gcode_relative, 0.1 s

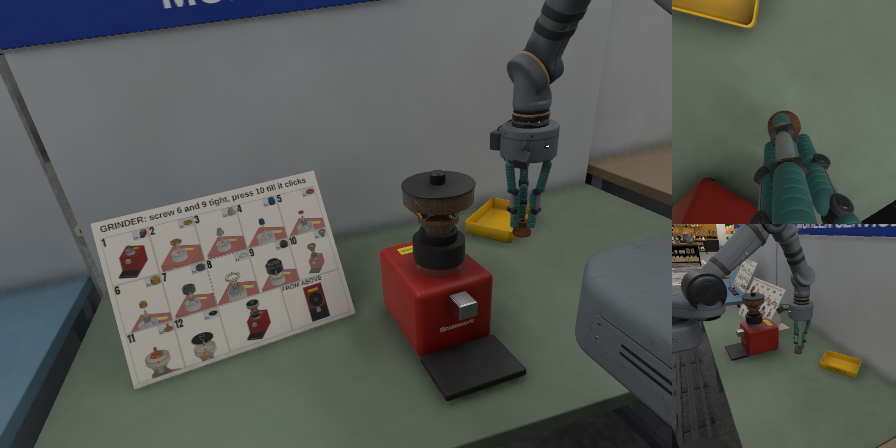R 539 -61 120, 0 0 -100, -1 -100 0, 21. Base. Camera -139 465 542, 88 -18 -44, -25 -96 -12

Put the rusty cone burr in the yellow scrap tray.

G91 G1 X21.7 Y-8.1 Z-0.8 A-0.3 B-0.5 C0.0 S11.4
